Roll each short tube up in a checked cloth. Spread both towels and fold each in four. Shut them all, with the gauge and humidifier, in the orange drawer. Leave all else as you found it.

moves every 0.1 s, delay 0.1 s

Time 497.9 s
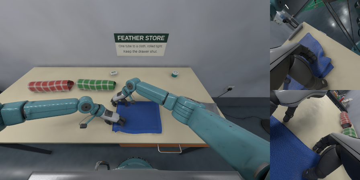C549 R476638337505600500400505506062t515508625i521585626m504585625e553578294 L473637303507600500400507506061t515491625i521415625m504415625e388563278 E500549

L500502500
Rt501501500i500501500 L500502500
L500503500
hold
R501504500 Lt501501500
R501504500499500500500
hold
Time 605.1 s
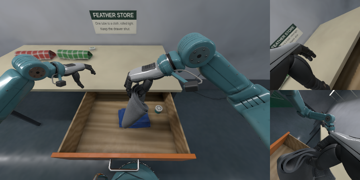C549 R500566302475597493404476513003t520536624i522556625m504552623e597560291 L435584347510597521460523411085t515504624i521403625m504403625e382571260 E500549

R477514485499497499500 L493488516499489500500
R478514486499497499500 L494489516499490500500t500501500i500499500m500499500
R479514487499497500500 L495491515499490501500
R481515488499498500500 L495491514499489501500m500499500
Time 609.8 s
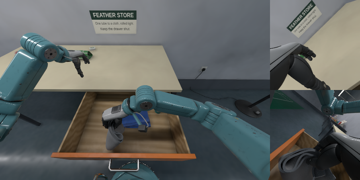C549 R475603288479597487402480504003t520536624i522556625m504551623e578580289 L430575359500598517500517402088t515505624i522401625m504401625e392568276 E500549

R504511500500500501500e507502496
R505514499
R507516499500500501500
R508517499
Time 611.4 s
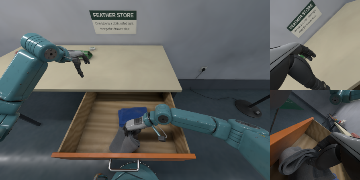C549 R496631287476596486403476504003t520536624i522556625m504551623e599586273 L430575359500598517500517402088t515505624i522401625m504401625e392568276 E500549

R517517499
R517517500
R517517500500500501500
R517517500
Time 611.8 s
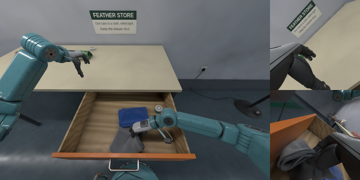C549 R504638287476596487403476504003t520536624i522556625m504551623e604586268 L430575359500598517500517402088t515505624i522401625m504401625e392568276 E500549

R516516500501500500500
R514515500501500500500
R512513500
R511512500501500500500
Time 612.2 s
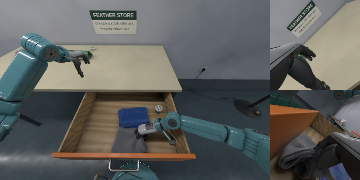C549 R510645287474596488403475504003t520536624i522556625m504551623e608586264 L430575359500598517500517402088t515505624i522401625m504401626e392568276 E500549

R510511499
R510510500
R509509500
R508508500501500500500
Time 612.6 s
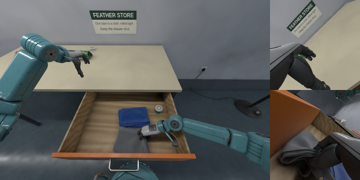C549 R515650287474596489403474504003t520536624i522556625m504551623e609586262 L430575359500598517500517402088t515505624i522401625m504401625e392568276 E500549

R506507500
R504505500
R503504500
hold
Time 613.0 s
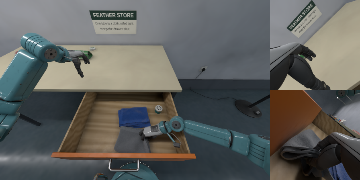C549 R517652287474596490403474504003t520536624i522556625m504552623e610587260 L430575359500598517500517402088t515505624i522401625m504401625e392568276 E500549

hold
R501501500
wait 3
R500502500t499530487i498481492m501495498
Rt497517494i499490496m501500500
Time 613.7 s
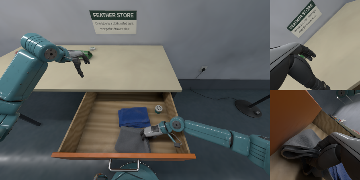C549 R518653287474596490403474504003t520536624i521556625m504552623e610587260 L430575359500598517500517402088t515505624i522401625m504401625e392568276 E500549

R501502500501500500500t495499499i501504500m500510502
Rt495499500i502501500m500507502
R500501499500499500500t494493500i501506500m500511502
R500501500t495497499i500503500m500506501
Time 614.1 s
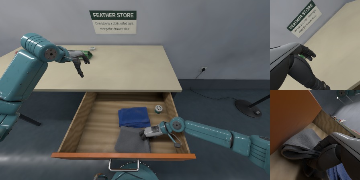C549 R518653287474596491404474503011t517533625i521560625m504559625e611587259 L430575359500598517500517402088t515505624i522401625m504401625e392568276 E500549

R501501500500500499500t496492499i500509500m500511501
R501500500501500499500t499497499i500505500m500506500
R502499500t501494500i500510499m500510499
R503500500501500499500t502498500
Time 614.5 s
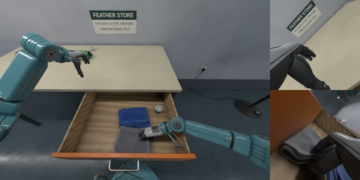C549 R519653287475596491403475503026t513527624i521567625m504569625e611586259 L430575359500598517500517402088t515505624i522401625m504401625e392568276 E500549

R504500500501500497500t501493501i500512500m500506500
R506499500501500495500t501495500m500501500
R510499500501499494500t500493500i500510500m500503500
R513500500501499493500t500496500m500501500
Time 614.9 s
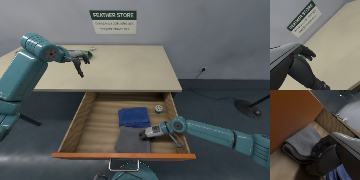C549 R521653287480598492402480502041t515521624i521579625m504575625e612585260 L430575359500598517500517402088t515505624i522401625m504401625e392568276 E500549

R514500500500500493500t500496500i500504500m500502500
R513500501500500493500e505491504
R510500501501499494500i500499500
R507499501501499495500t500499500i500498500m500501500
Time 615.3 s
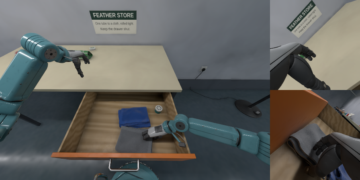C549 R527653287489599493401489501050t515516624i521584625m504578625e614582261 L430575359500598517500517402088t515505624i522401625m504401625e392568276 E500549

R504497501500500496500t500499500i500497501
R502494501500500496500t500498500i500497501m500502501
R501490501501500497500i500496500
R501486501501500498500i500497500m500501500
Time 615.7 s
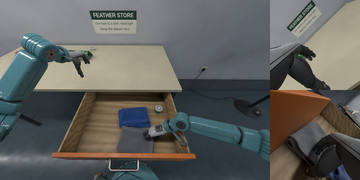C549 R529651287495600494400495501051t515515624i521582625m504579626e615580262 L430575359500598517500517402088t515505624i522401625m504401625e392568276 E500549

R501483501500500498500
R500481501500500498500t500499500
R500480501500500498500
R500480501501499498500
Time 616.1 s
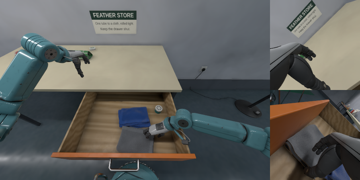C549 R529644288498600495400498501051t515514624i521580625m504580625e616578263 L430575359500598517500517402088t515505624i522401625m504401625e392568276 E500549

R500487501
R500495500
hold
hold
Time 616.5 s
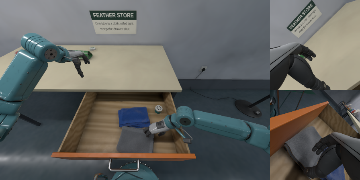C549 R529639288500600496400500500051t515514624i521580625m504580625e617576264 L430575359500598517500517402088t515505624i522401625m504401625e392568276 E500549

R500488501500503500500t500498500i500502500m500502500 L502500497t500501500i500499500m500499500
R500474502501505500500t500497500i500503500m500503500 L505500495t500502500i500498500m500498500
R501461504502508499500t500496500i500504500m500503500 L507500492
R502455505502510499500t501498500i500502500 L509500490i500499500m500498500
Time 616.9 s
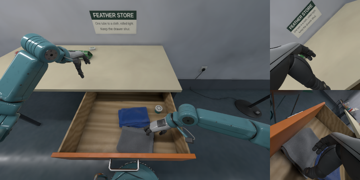C549 R529632289500600497400500505055t515512624i521582625m504582625e618574264 L431575358500598517500517402091t515507624i522400625m504400626e392569276 E500549

R502455506502511500500t501496500i500503500m500504500 L509500490t501501500
R503460507502511500500t500498500m500502500 L510500490i500499500
R504465508501513501500t500495500i500505500m500505500 L510501490
R506469510501516501500t500498500i500502500m500502500 L509501490
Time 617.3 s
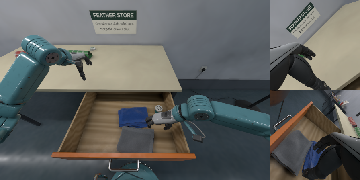C549 R531614292500600500402500522062t515509624i521585625m504585625e622568264 L435575353500598518500518402094t515508624i522399625m504399626e392570275 E500549

R507472511501517501500t500495500i500505500m500505500 L509500490
R507473513501516502500t500498500i500502500m500502500 L510500490499500500500t500501500i499499500m500499500
R508474514501516502500t500494500i500505500m500505500 L510501490
R509476515501517502500t500498500i500502500m500502500e505486500 L509501490
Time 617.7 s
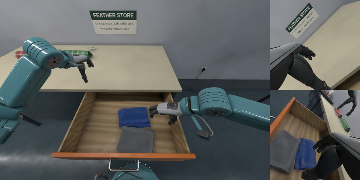C549 R533602297497600501410497544070t515504624i521590625m504590625e624563263 L439576349500599517500517401096t515509624i521397625m504398626e392571275 E500549

R510478516501517502500t500494500i500505500m500506500 L509501490
R510479516501516501500t500497500i500502500m500503500 L509501490t500501500m500499500
R510481516501516501500t500494500i500506500m500506500 L509501490
R510483516501516501500t500498500i500503500m500502500 L509502490499500500500i500499500m500499500
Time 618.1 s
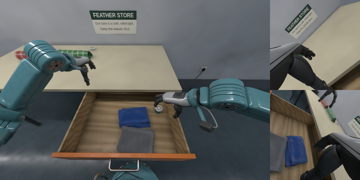C549 R538592303496600504424495565081t515499624i521594626m504595625e626558263 L443576345500599517500517401096t515509624i521397625m504397626e393572275 E500549

R510485516501517502500t500495500i500505500m500505500 L509502490
R509486517502517502500t500497500i500502500m501503500 L509501490t500501500m500499500
R508488516502516501500t500496500i500504500m501504500 L509501490
R508489516501516500500m500503500 L508501490499500500500m500498500
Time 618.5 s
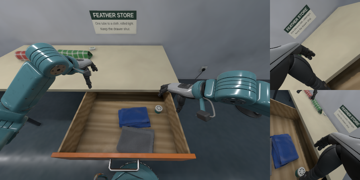C549 R542586311494600507443491581091t515493624i522600626m504600625e626556264 L447576340500599516500516401096t515510624i521396625m504397626e394573276 E500549

R508490515501517500500t500498500i500502500m500503500 L508501489i500499500
R507491515502517500500t500498500i500501500m500503500 L509501489t500501500
R507491516502516500500 L509501489
R508492517502516500500t500498499i500502499m500502500 L508501490499500500500
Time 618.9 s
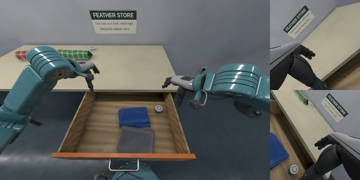C549 R545581317496599510464489593096t515491624i522603625m504603625e624556268 L451577336500599515500515401096t515511623i521397625m504395626e396574277 E500549

R508493517501517500500 L508501490
R507494516501516500500t500498500m500502500 L508501490t500501500i500498499m500499500e502499503
R506496514502515500500i500504499 L508501490e500496503
R505497512502513500500 L506501492e499495502
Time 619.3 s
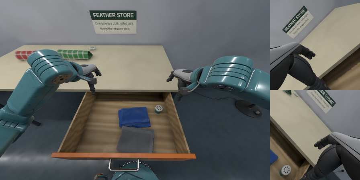C549 R548578324498599512488488598096t515488623i521601626m504605625e620556273 L454577331500599515500515401096t515512623i521398625m504395626e397574277 E500549

R504498510501510500500t501500500 L505501494499501500500e499494502
R503500507500507500500i500503499 L503501496e498494502
R502500504 L502500498e499496501
L501500499
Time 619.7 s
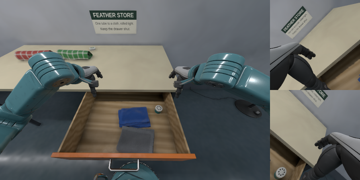C549 R550578328500599513501487599096t515488623i522605624m504606625e617557277 L456578329500599514499514401096t515512623i521399626m504394626e396572278 E500549

hold
hold
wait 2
B500502500
B500507500
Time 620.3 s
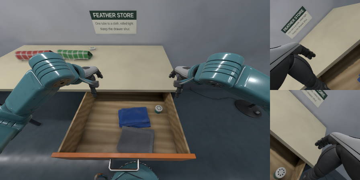C549 R550578328500599513501487599096t515488623i522606624m504606625e617557277 L456578329500599514499514401096t515512623i521399626m504394626e396572278 E500549

L499500500 B500515500
B500523500
B499531500
B499538500
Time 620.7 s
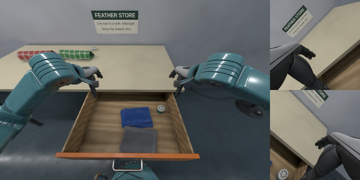C549 R550578328500599513501487599096t515488623i522606624m504606625e616557277 L456578329500599514499514401096t515512623i521399626m504394626e396572278 E500549

B500544499
B500549499
B499554500
B499559500
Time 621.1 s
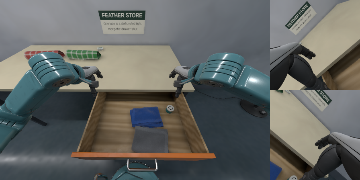C549 R550578328500599513501487599096t515488623i522606624m504606625e617557277 L456578329500599514499514401096t515512623i521399626m504394626e396572278 E500549

B499563499
B499566499
B499567500
B499568500
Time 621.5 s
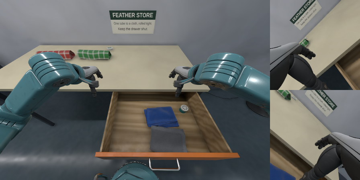C549 R550578328500599513501487599096t515488623i522606624m504606625e617557277 L456578329500599514499514401096t515512623i521399626m504394626e396572278 E500549

B499569499
B499569499
B499567500
B499564500
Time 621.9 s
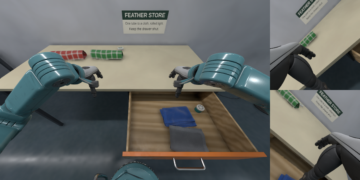C549 R550578328500599513501487599096t515488623i522606624m504606625e617557277 L456578329500599514499514401096t515512623i521399626m504394626e396572278 E500549

B500560499
B500557499
B499552500
B499546500
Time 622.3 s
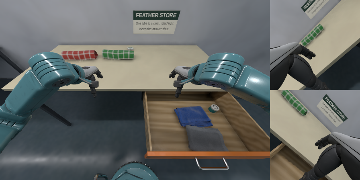C549 R550578328500599513501487599096t515488623i522606624m504606625e617557277 L456578329500599514499514401096t515512623i521399626m504394626e396572278 E500549

B499540500
B500534500
B500527500
B500519500
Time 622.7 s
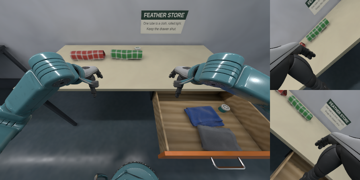C549 R550578328500599513501487599096t515488623i522606624m504606625e617557277 L456578329500599514499514401096t515512623i521399626m504394626e397572278 E500549

B500511500
hold
B504503499
B511507499
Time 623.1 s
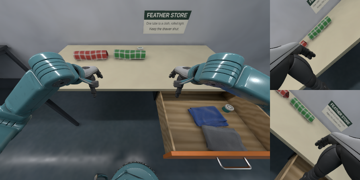C549 R550578328500599513501487599096t515488623i522606624m504606625e617557277 L456578329500599514499514401096t515512623i521399626m504394626e397572278 E500549

B519512500
R498501501500500500500 B526516500
B533520500
B539524499
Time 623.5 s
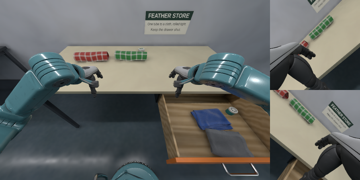C549 R550578328500599514501486599096t515488623i522606624m504606625e617557277 L456578329500599514499514401096t515512623i521399626m504394626e396572278 E500549

B544527499
B548530499
B552532499
R500500501 B555533499
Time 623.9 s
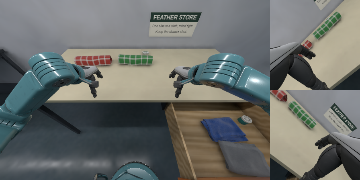C549 R550578328500599514501486599096t515488623i522606624m504606625e617557277 L456578329500599514499514401096t515512623i521399626m504394626e396572278 E500549

B556535499
B557535499
B558535499
B557535499
